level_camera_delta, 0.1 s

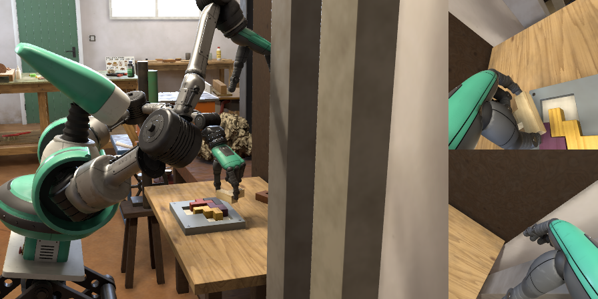R 74 149 1224, 0 100 0, 96 0 29, 96, tips 15 -12 123, 21 106 124, 4 106 125, -13 107 122, -28 104 102. L 7 492 1490, 1 100 0, -63 1 78, 44, tips 15 -7 125, 14 -86 125, 6 -45 63, -10 -42 56, -22 -42 51. Base. Camera 584, 0 24 97, 100 0 0

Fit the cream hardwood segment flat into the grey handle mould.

R499500500500500500500 L439500517499525502485t502460492i505540491m500501501r499499499l500500500 B500500500
